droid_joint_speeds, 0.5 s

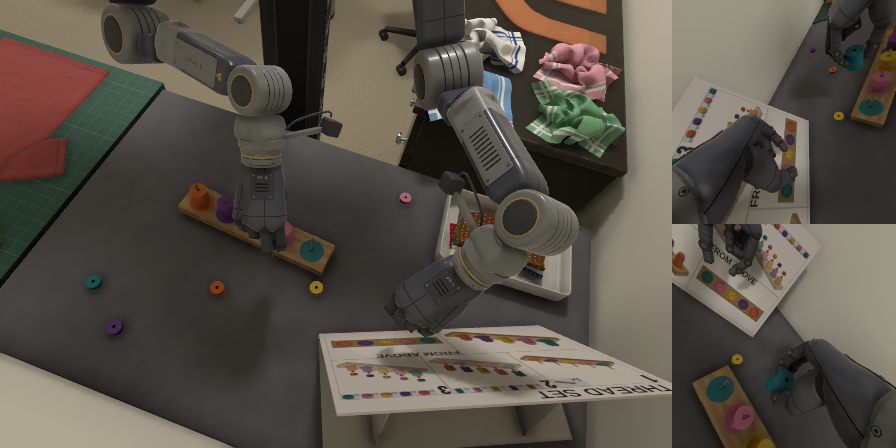R joints -7 34 -51 78 -2 -73 48, 511 80 128, 3 0 -100, 98 18 3, 23, tips 17 27 124, 25 64 125, 6 64 125, -10 43 56, -22 42 51. L joints 27 50 -13 47 41 -86 -65, 599 307 147, -11 2 -99, -64 76 8, 14, tips 15 -26 125, 15 -67 125, 6 -43 74, -10 -40 66, -21 -39 59. Torso joints 717. Base. Camera 819 173 740, -50 1 -87, -14 99 9

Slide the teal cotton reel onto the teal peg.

[-0.32, 0.10, -0.07, -0.18, -0.03, -0.02, 0.29, 0.92, 0.000, 0.000, 0.000, 0.000, 0.000, 0.000, 0.000, 0.000, 0.000, 0.000, 0.000, 0.000, 0.000, 0.000, 0.000, 0.00, 0.00, 0.00, 0.00, 0.00, 0.00, 0.00, 0.85, 0.000, 0.000, 0.000, 0.000, 0.000, 0.000, 0.000, 0.000, 0.000, 0.000, 0.000, 0.000, 0.000, 0.000, 0.000, -0.001, 0.000, 0.000, 0.000]
